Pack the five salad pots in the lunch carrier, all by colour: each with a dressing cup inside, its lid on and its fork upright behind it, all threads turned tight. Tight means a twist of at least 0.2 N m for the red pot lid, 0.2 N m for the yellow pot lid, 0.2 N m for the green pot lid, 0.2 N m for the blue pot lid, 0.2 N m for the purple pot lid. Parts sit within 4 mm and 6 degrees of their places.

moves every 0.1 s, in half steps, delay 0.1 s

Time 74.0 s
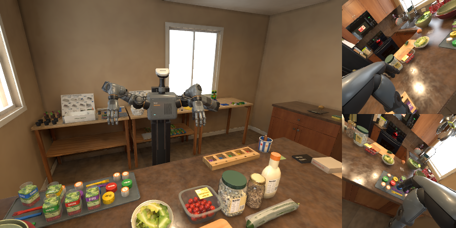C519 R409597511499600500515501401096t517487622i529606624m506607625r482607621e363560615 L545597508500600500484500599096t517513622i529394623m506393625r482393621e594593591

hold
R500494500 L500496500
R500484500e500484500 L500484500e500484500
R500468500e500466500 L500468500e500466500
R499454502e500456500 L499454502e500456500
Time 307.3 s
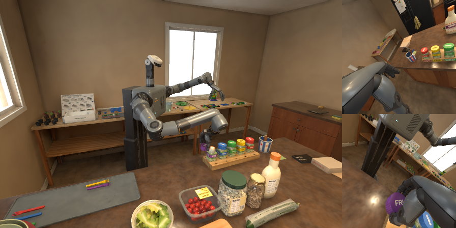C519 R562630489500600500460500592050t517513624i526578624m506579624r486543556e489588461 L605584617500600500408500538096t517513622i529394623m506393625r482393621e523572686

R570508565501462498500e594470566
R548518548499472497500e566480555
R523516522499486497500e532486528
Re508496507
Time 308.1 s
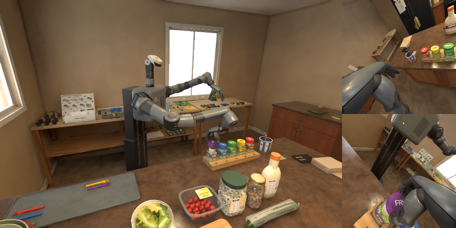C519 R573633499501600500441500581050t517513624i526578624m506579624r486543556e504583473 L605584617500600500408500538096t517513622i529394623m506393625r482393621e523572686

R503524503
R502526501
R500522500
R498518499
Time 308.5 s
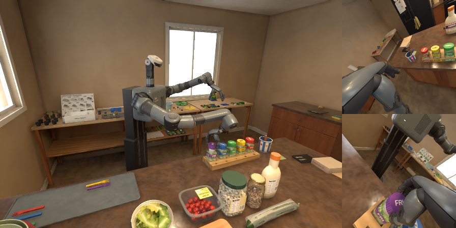C519 R573638500500600500441500581050t517513624i526578624m506579624r486543556e504585474 L605584617500600500408500538096t517513622i529394623m506393625r482393621e523572686

R498518499
R500516500
R500514500500504500500
R500508500500526500500
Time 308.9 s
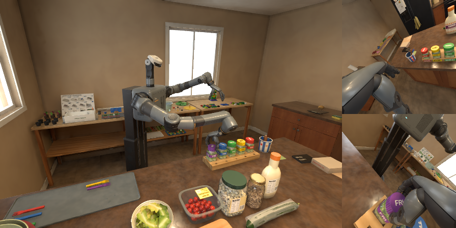C519 R573641500500600500442500581050t517513624i526578624m506579624r486543556e504586474 L605584617500600500408500538096t517513622i529394623m506393625r482393621e523572686

R498502499500552500500
R496502498502582501500e435516443
R496502498502602501500
R496502498502612501500
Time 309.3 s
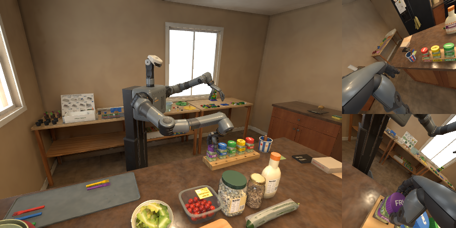C519 R573642500500600499493501600049t517513624i526578624m506579624r486543556e492590464 L605584617500600500408500538096t517513622i529394623m506393625r482393621e523572686

R497502501503612499500
R497504501503610499500
R497504501502608501500
R497506501502606501500e441522487
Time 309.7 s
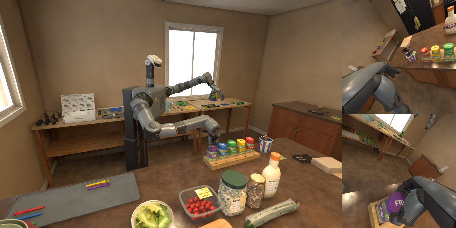C519 R573642500500600499560501580049t517513624i526578624m506579624r486543556e478592456 L605584617500600500408500538096t517513622i529394623m506393625r482393621e523572686

R499504502501604498500
R498504504501606498500
R498506504502608501500
R501506503502612501500
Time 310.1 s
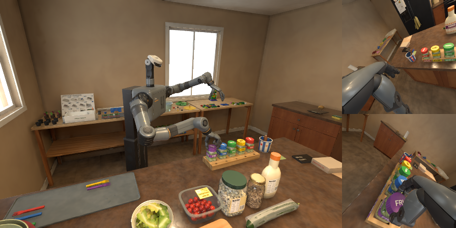C519 R573642501500600500599500516049t516513624i526578624m506579624r486543556e469598455 L605584617500600500408500538096t517513622i529394623m506393625r482393621e523572686

R501506503500614500500
R501506503500614500500
R501506503499612502500t503516498
R501506503499598502500
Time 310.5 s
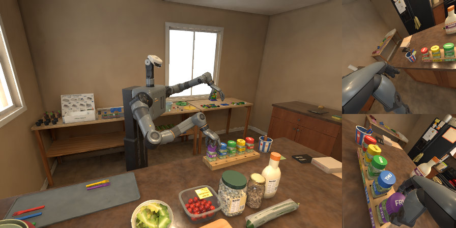C519 R573642501501600501579500438049t517513624i526578624m506579624r486543556e476610465 L605584617500600500408500538096t517513622i529394623m506393625r482393621e523572686

R499506502499578502500e556518559
R498504504499550502500
R498504504499522502500
hold
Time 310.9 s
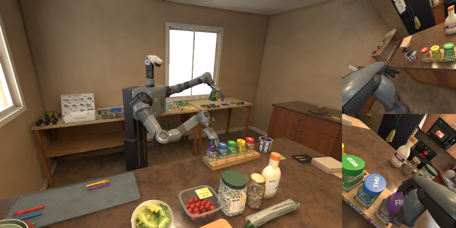C519 R573642501501600500541500409049t517513624i526578624m506579624r486543556e487614477 L605584617500600500408500538096t517513622i529394623m506393625r482393621e523572686

hold
Rt502515498i499492499m500492499
R501502503t501507500i500497500m500496500
R501498503t500499500i500501500m500501500
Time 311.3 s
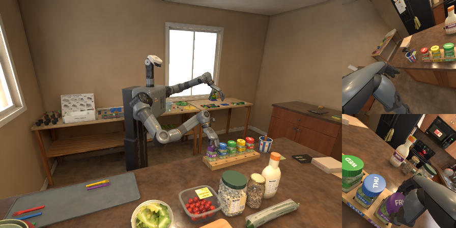C519 R573642501501600500540500408050t517513624i526578624m506579624r486543556e488614478 L605584617500600500408500538096t517513622i529394623m506393625r482393621e523572686

R499490502502498501500
R493464495502492501500t500498500i500501500m500502500
R483440484500478500500t500498500i500502500m500502500
R459438462500446500500t500497500i500504500m500503500e439472428
